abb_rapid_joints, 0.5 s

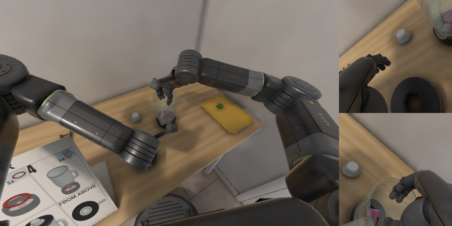R joints 81 36 -74 111 59 -77 49, 477 -64 160, 0 0 -100, 91 42 0, 33, tips 15 23 124, 23 70 125, 7 72 125, -10 41 59, -22 41 53. L joints 101 14 -112 135 63 -100 147, 309 59 81, 0 0 -100, -91 -42 0, 96, tips 15 28 113, 21 -122 114, 4 -122 115, -13 -122 111, -28 -117 92. Torso joints 354. Base. Head -10 49. Camera 73 -14 543, 64 -11 -76, -17 -99 0
T_ROB_R: MoveAbsJ [80.5,36.1,-74.0,111.4,58.5,-77.3,49.0], vmax, fine, tool0;
T_ROB_R: g_MoveTo 32.6;
T_ROB_R: Set_thumb [14.6,23.4,123.9];
T_ROB_R: Set_index [23.5,70.1,125.1];
T_ROB_R: Set_middle [6.8,72.1,125.5];
T_ROB_R: Set_ring [-9.8,40.6,59.2];
T_ROB_R: Set_little [-21.9,40.9,52.8];
T_ROB_L: MoveAbsJ [100.8,13.5,-112.0,134.7,62.9,-100.4,147.4], vmax, fine, tool0;
T_ROB_L: g_MoveTo 96.0;
T_ROB_L: Set_thumb [15.3,28.4,113.2];
T_ROB_L: Set_index [20.9,-121.7,114.0];
T_ROB_L: Set_middle [3.5,-122.0,115.3];
T_ROB_L: Set_ring [-12.7,-122.3,111.4];
T_ROB_L: Set_little [-28.2,-117.4,92.0];
Set_torso [354.0];
Set_base [0.0,0.0,0.0];
Set_head [-9.7,48.7];

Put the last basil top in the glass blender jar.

T_ROB_R: MoveAbsJ [81.5,36.0,-73.3,111.2,59.8,-78.2,48.7], vmax, fine, tool0;
T_ROB_R: g_MoveTo 35.4;
T_ROB_R: Set_thumb [14.7,22.4,123.9];
T_ROB_R: Set_index [23.5,71.7,125.4];
T_ROB_R: Set_middle [6.8,72.8,125.4];
T_ROB_R: Set_ring [-9.8,40.8,63.7];
T_ROB_R: Set_little [-20.7,39.3,59.9];
T_ROB_L: g_MoveTo 95.5;
T_ROB_L: Set_thumb [15.2,29.0,113.4];
T_ROB_L: Set_ring [-12.3,-121.4,112.0];
T_ROB_L: Set_little [-28.4,-118.2,92.1];
Set_base [-0.1,-0.1,0.0];
